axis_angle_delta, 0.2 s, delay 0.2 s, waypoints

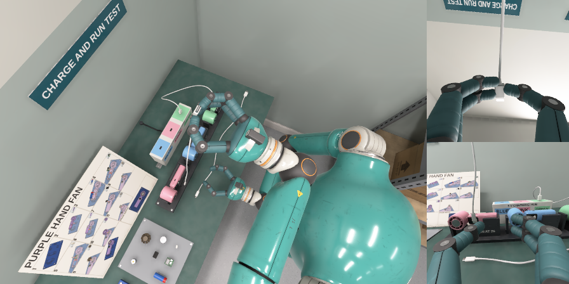R 470 22 102, 100 1 1, 1 -100 0, 45, tips 0 -32 145, 12 31 146, -12 31 147. L 499 19 632, 96 0 28, 1 100 -2, 8, tips 0 17 129, 12 -6 130, -12 -10 131. Base. Camera 381 189 1012, 15 -31 -94, -90 -44 1

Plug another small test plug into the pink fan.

right position: 0.0 0.1 -0.1; rotation: 0.10 0.41 0.91 0.3; gripper: 4.5; thumb: 0.0 0.0 0.0; index: 0.0 0.0 0.0; middle: 0.0 0.0 0.0
left position: 0.0 0.0 0.4; rotation: 0.83 -0.53 0.18 1.2; gripper: 0.0; thumb: 0.0 -1.0 -0.5; index: 0.0 0.8 -0.4; middle: 0.0 0.8 -0.5
base: 0.0 0.0 0.0
